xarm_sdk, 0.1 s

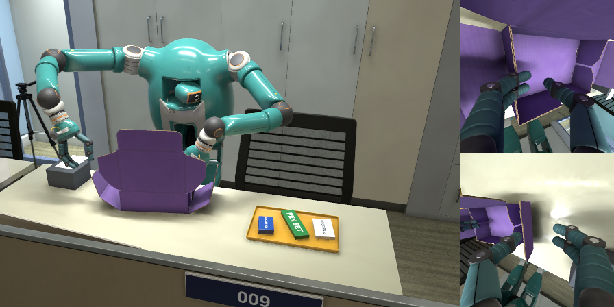R 560 -249 158, 12 45 -89, 9 -89 -44, 50, tips 0 -34 145, 12 33 147, -12 33 147. L 515 96 84, 9 -48 -87, 6 -87 49, 21, tips 0 19 146, 12 -17 146, -12 -20 147. Base. Camera 1747 441 762, -90 -13 -41, -15 99 2
right.set_servo_cartesian([560.3, -248.8, 158.1, -153.6, -8.5, 1.5])
right.set_gripper_position(335)
right.move_thumb(0.0, -33.8, 145.2)
right.move_index(11.5, 33.1, 146.6)
right.move_middle(-11.5, 33.0, 146.8)
left.set_servo_cartesian([515.4, 95.8, 84.4, 150.8, -2.9, 5.6])
left.set_gripper_position(141)
left.move_thumb(0.0, 19.1, 145.9)
left.move_index(11.5, -17.5, 146.3)
left.move_middle(-11.5, -20.4, 147.3)
base.move(0.0, 0.0, 0.0)

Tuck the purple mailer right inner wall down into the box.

right.set_servo_cartesian([561.9, -258.8, 113.5, -152.2, -7.1, 1.3])
right.set_gripper_position(334)
right.move_thumb(0.0, -33.4, 145.1)
right.move_index(11.5, 32.8, 146.3)
right.move_middle(-11.5, 32.5, 146.5)
left.set_servo_cartesian([515.8, 97.2, 74.8, 150.5, -2.3, 5.5])
left.set_gripper_position(194)
left.move_thumb(0.0, 19.0, 145.9)
left.move_index(11.5, -31.4, 149.3)
left.move_middle(-11.5, -21.5, 147.8)
base.move(-0.1, -0.2, 0.0)
